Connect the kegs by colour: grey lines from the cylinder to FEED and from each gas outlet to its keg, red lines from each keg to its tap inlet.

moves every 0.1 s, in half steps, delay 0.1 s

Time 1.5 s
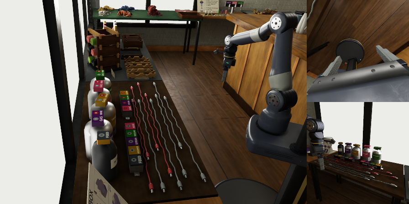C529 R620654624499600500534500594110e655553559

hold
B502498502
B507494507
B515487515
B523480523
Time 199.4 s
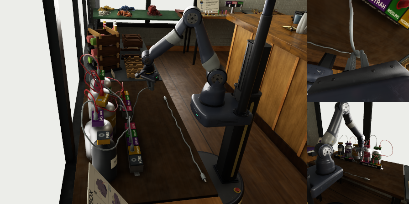C529 R505678617512598516423499564016e556559601

R467430394472528530500
R469430394472528530500
R467428394474528532500
R465432396476528534500
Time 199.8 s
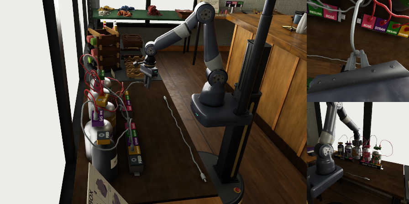C529 R498663594492600495438499579016e571553597

R449440397478528534500
R431450401482526532500
R415464407484522530500
R407470413486520530500
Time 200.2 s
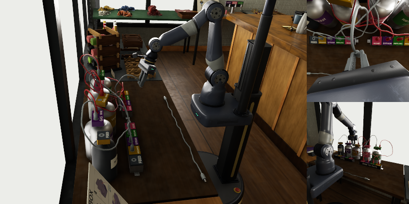C529 R487650572466593484456499590016e578551593

R403474415488520530500
R403474415490522530500
R405478423492520528500
R405480431492516526500
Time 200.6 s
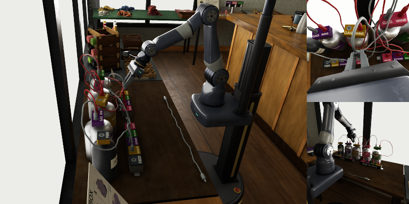C529 R466644553445582484471499596016e569554586

R403490449494512520500
R406498469496508514500
R426502483498504508500
R450502491500502506500
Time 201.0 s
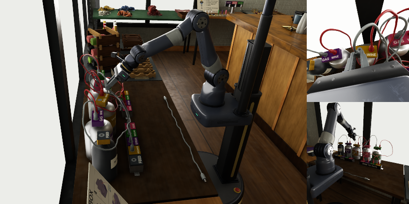C529 R446642541433573486480500598016e556561579

R474500498500502504500
hold
hold
hold
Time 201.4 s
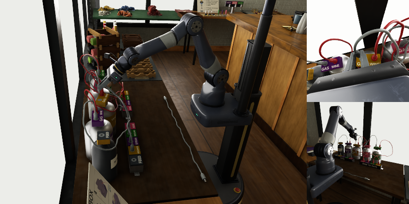C529 R439642540431571487482500598016e551565577

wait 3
R502498504
hold
R502496502
hold
R502500502
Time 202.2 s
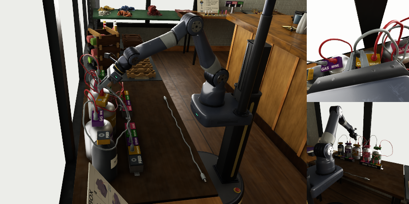C529 R439642540431571487482500598016e551565577

R502514502
R502530502
R502536500
R502534500
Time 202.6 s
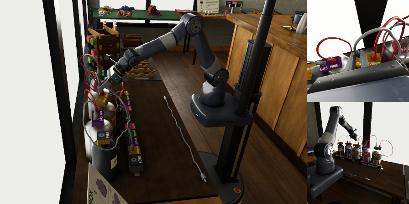C529 R439645540431571487482500598016e550566577

R502526502
R502518502
R502516502
R502514502
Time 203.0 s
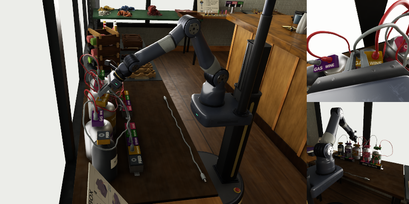C529 R439652540431571487482500598016e548567576

R502508502
hold
hold
R502512500
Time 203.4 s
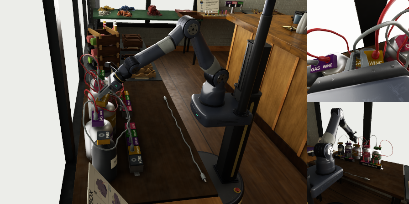C529 R439654540430571487482500598016e547568575

R502522500
R502530500
R502532500
R502536500
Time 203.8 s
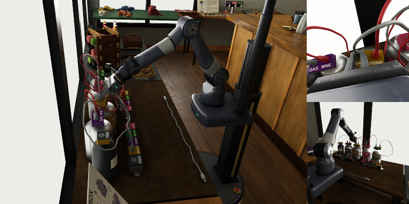C529 R439656541430570487482500598016e546569575

R502534500
hold
R502532500
R502520500
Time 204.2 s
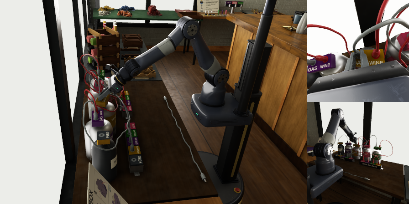C529 R439657541429569487482500598016e546569575

R502506500
R502498500
R502494500
R502492500
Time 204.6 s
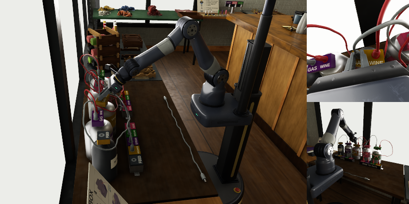C529 R439657541430570487482500598016e546569575

hold
hold
R502498502
hold
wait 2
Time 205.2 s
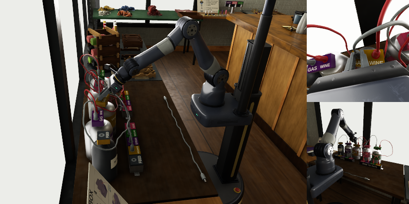C529 R439657541431571487482500598016e546569575

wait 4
R502498502500500500512
hold
hold
hold
R506494502
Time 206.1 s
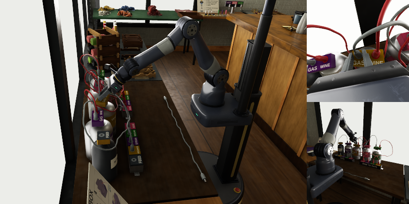C529 R439656541431571487482500598028e546569575

R522476504
R546460505498500498500
R582456505492502492500
R608464503486506486500
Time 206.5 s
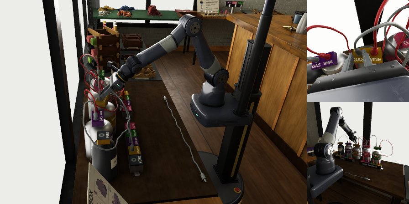C529 R443652541431571487482500598028e551565577

R620480502480510482500
R626496498476510478500
R628500496474510476500
R628500494474512476500
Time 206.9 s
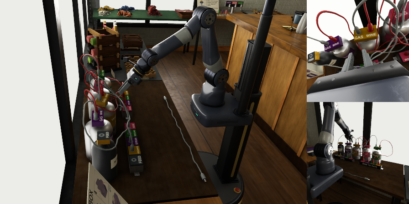C529 R468647541440577480489516598028e569555582

R630502494474512476500
R624508488472512474500
R606520473468514470500
R591532459466518464500
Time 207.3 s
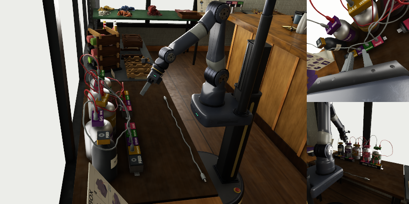C529 R499648538453582467504539592028e587549590

R575538451469520460500
R569540447469520458500
R567542445471520458500
R567542445473522458500
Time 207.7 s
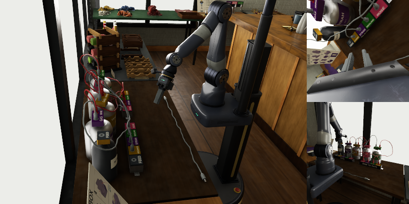C529 R513655529469584455528553580028e586550588

R567542447475522458500
R567542445477524456500
R567544445479524456500
R571548443481524456500
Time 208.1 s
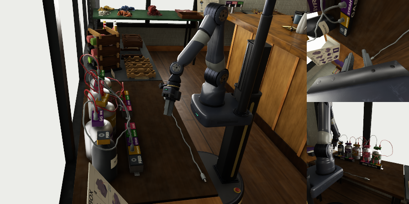C529 R528665516487581443557553562028e579552582

R577554439485522456500
R581560435489522454500
R581562433493522456500
R581562433495522460500
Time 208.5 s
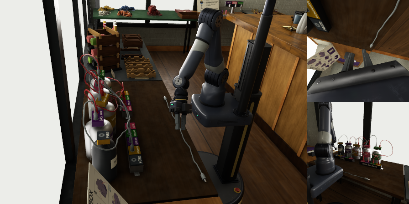C529 R544677502503576435582535544028e571557569

R581562435494522464500
R577562437496522468500
R563564441498520474500
R547562451500516480500
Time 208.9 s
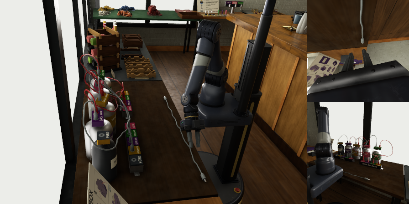C529 R562691488512571431595511528028e569568550

R528550464500510486500
R512536478500506492500
R504518490
hold
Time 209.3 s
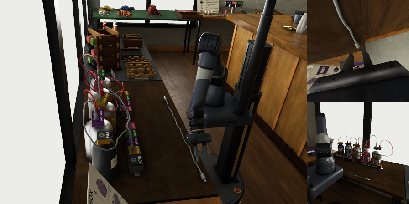C529 R568702479514570430598500519028e569578537

hold
R500502500500500500497
R500512486502500500500
R500526470
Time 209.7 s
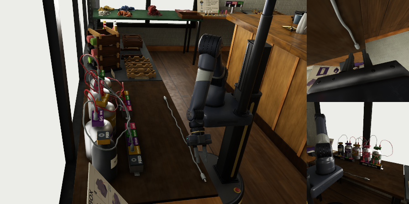C529 R569703478514570430598500519025e569579536

R505536458
R509542456
R506536466
R504526480
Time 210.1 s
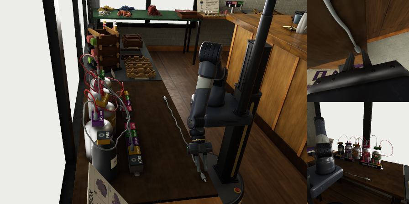C529 R570711470514571431598500519025e570586529

R502516492
R500510498
hold
R500504502500500500475
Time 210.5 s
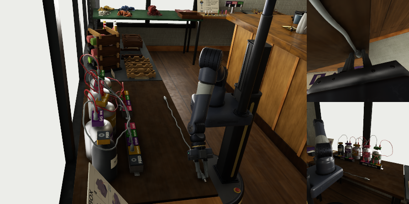C529 R570715467514571431598500519025e570591526

hold
hold
R506504502502500500500
hold
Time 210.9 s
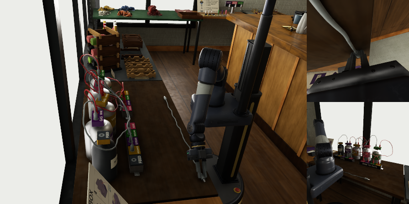C529 R569715467513570430598500519016e569591526

hold
hold
R500476506500494500500
R494450510500490502500
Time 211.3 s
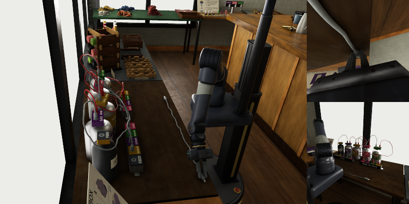C529 R570715467513571430598500519016e570591526

R478438512498482506500
R466444514498474508500
R452452513500472510500
R442458513502472512500
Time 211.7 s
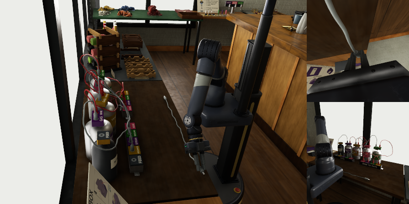C529 R566704469519571432595504532016e567582534

R438462513506470518500
R438462513508470522500
R438462513510470526500
R438462513512468530500
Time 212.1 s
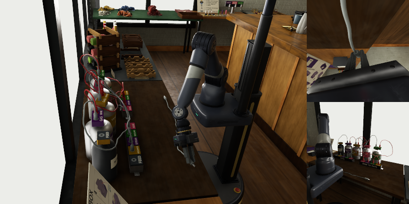C529 R552695471524576439585514552016e562577542

R438464513516470534500
R436466515520472536500
R436470515521472538500
R434478513525474540500
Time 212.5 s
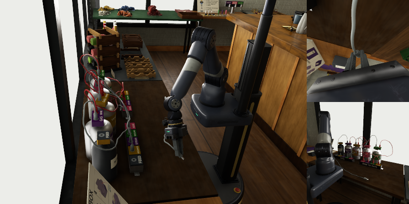C529 R536687474515588455563526573016e563572547

R432488513527476544500
R432496513529478544500
R432500515529480544500
R432502515531482544500
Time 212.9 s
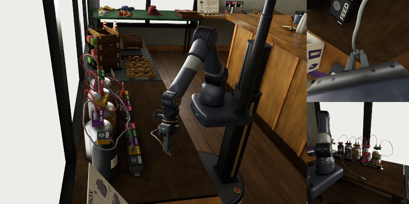C529 R523684476495596473543527586016e564573546

R434502513531484546500
R434502513529484548500
R434502513529484548500
R434504513527484546500
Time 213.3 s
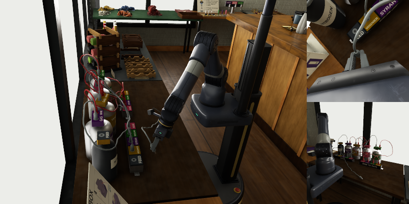C529 R506685479460591495522515596016e565579539

R434508511525486542500
R436512511521488538500
R446514507516492530500
R460514507512494520500
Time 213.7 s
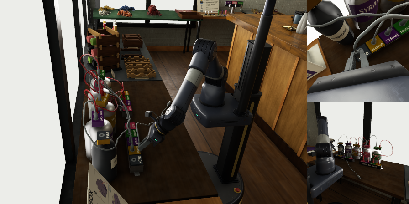C529 R493686481437577504511504599016e563584534

R480508506506496510500
hold
hold
hold
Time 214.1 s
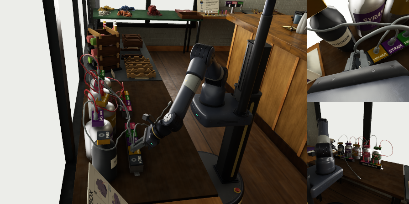C529 R487688482429571506508500600016e561588532

R502502502
R502516502
R504530502
R506536502
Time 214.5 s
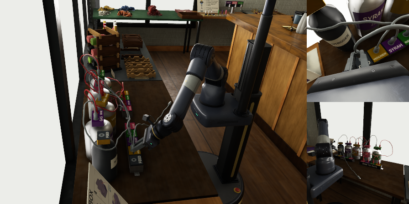C529 R488691482429571506508500600016e561591531

R504534504
R502526504
R502518502
R502516502
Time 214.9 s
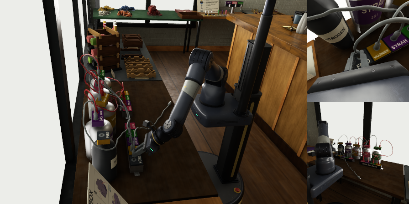C529 R488698482429571506508500600016e560594529

R500514502
R500508502
R502504502
hold
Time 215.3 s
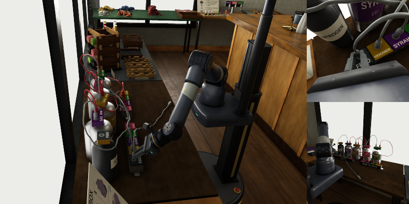C529 R488700482429570506508500600016e559596528

hold
R502514504
R502524504
R502532502
R502534502
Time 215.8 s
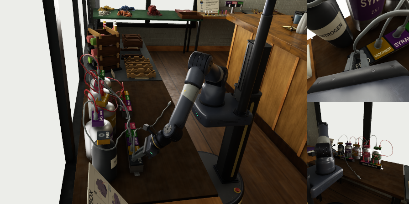C529 R488702482428570506508500600016e559597527

R502540502
R502536502
hold
R502534504
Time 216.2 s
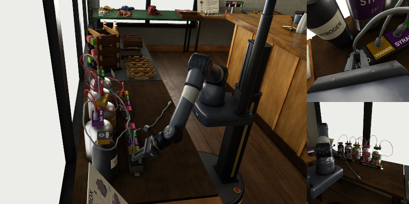C529 R488703482427569506509500600016e559599526

R502522504
R502508504
R502500502
R502496502
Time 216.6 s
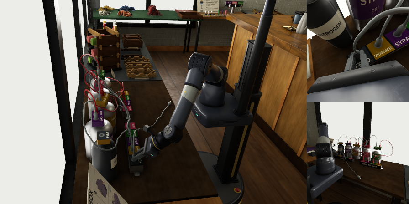C529 R488703482428570506508500600016e559598527

R502494502
hold
hold
R502498502500500500500
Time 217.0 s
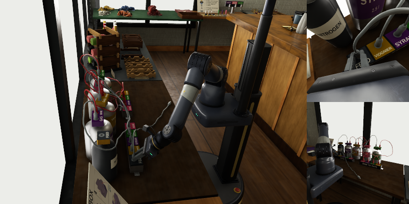C529 R488703482429570506508500600016e559597527

hold
hold
hold
R502498502500500500512
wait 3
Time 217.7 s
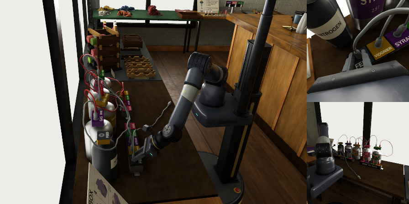C529 R488703482429570506508500600028e559597527

R508490502
R526472502
R546450511506496498500
R560432533516488496500
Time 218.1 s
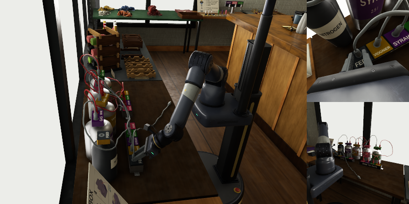C529 R490700482429570506508500600028e560595528

R563422559528478494500
R557424581536472492500
R553428591540468491500
R551428595540466491500
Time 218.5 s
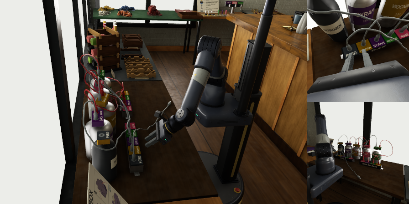C529 R503685493431572509492481598028e569578537

R547438601540466491500
R539460609542470489500
R532482618544472487500
R528496626546474483500
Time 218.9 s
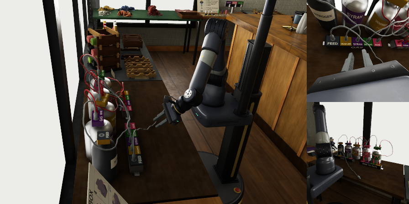C529 R513672514434574513467455583028e577562554

R524506628546478481500
R524508630546480477500
R524508632546480475500
R524510632542482473500
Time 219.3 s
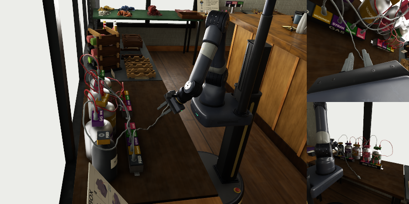C529 R519672541441576527445438556028e579557565

R524514632540486471500
R524524628540490467500
R526534626539494463500
R524542624535500458500
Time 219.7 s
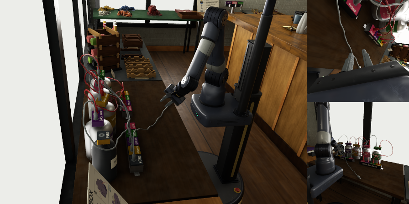C529 R524676570454577544426439529028e577555572

R524544622531506456500
R524546622527510454500
R524546622521514454500
R522546618513518456500
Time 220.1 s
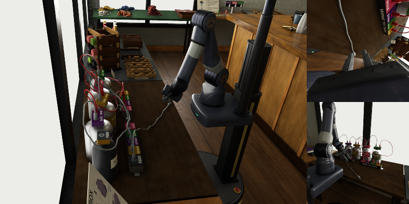C529 R530685596481575563410461519028e562560573

R522548612507518458500
R521552594502516464500
R517550572500514470500
R511546548500510478500
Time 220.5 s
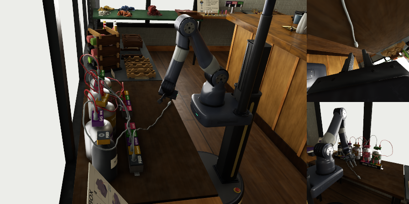C529 R535696620512573567405489529028e543570584

R508534526500504486500
R504516510
hold
R500500500500500500500
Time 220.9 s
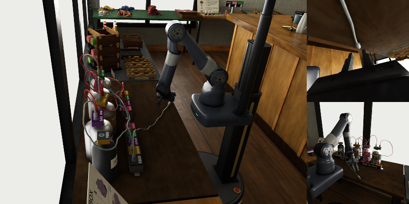C529 R536703627524571567406500533028e533577589

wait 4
R500498500
hold
R500500500
hold
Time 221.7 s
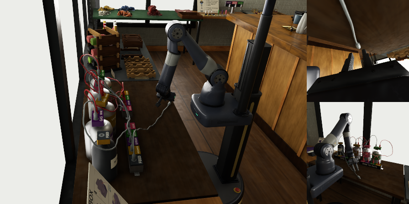C529 R536703627524571567406501533028e533578589

hold
R504512514500502500497
R508526528
R511538538500500502500
R515542542
